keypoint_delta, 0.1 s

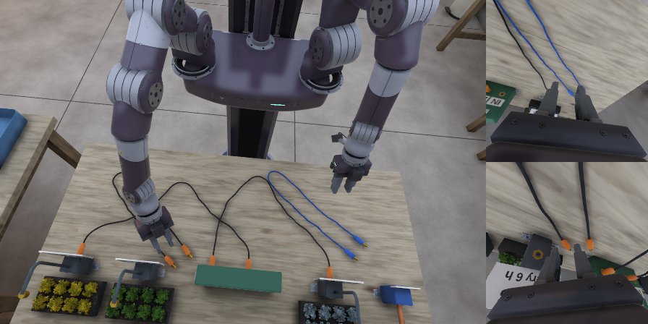R -212 831 128, 16 85 -50, 82 16 55, 29. L 337 734 289, 3 94 -34, 100 1 10, 34. Base. Camera 891, 4 89 45, 100 -4 0

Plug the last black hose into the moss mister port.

R509516480490498500493499495 L500500499500501500500501500 B500500500
